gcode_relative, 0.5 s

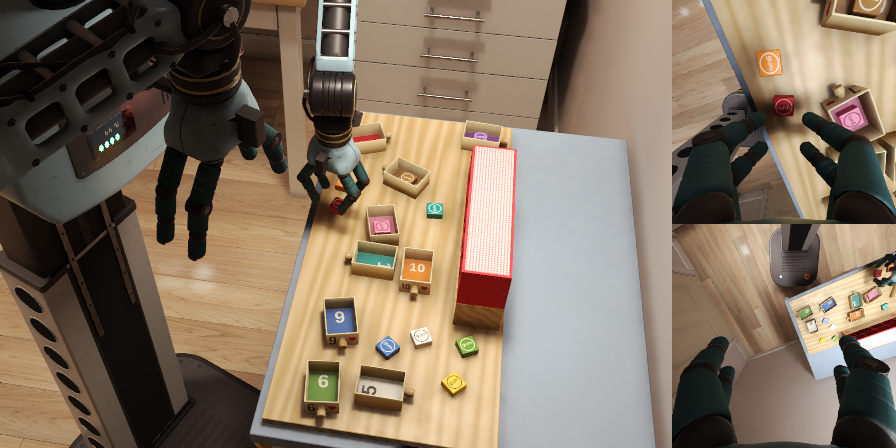R 335 -93 1312, 0 0 -100, 0 100 0, 112, tips 19 -66 131, 19 66 131, -19 66 131, -19 -66 131. L 194 324 871, 0 0 -100, 100 7 0, 37, tips 19 26 131, 19 -27 131, -19 -26 131, -19 26 131. Base. Camera 718 -492 1873, -36 56 -74, 85 53 -1

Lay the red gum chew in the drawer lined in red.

T2 G91 G1 X-0.2 Y-0.2 Z-29.0 A0.0 B0.0 C0.0 S36.5
